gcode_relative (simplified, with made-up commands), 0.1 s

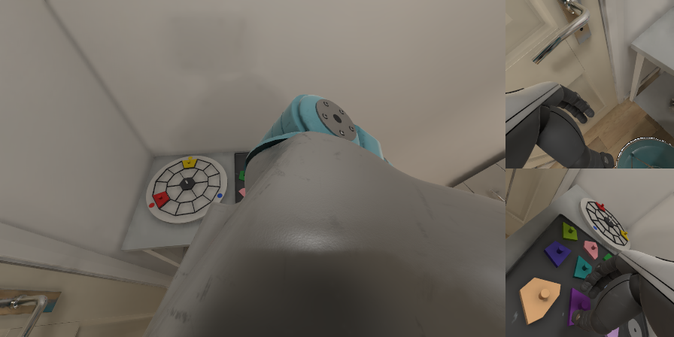R -38 -484 92, 0 0 -100, 99 14 0, 28, tips 15 25 124, 24 69 126, 6 69 125. L 312 109 172, -37 -30 -88, -87 -22 44, 60, tips 15 -9 124, 21 -84 125, 4 -84 125. Base. Head -73 52. Camera 57 -72 671, 18 -59 -78, -96 -29 0

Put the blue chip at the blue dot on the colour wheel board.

T1 G91 G1 X-23.1 Y0.4 Z-3.0 A0.1 B-0.2 C1.3 S28.3
T2 G91 G1 X0.0 Y0.0 Z0.0 A0.0 B0.0 C0.0 S60.0
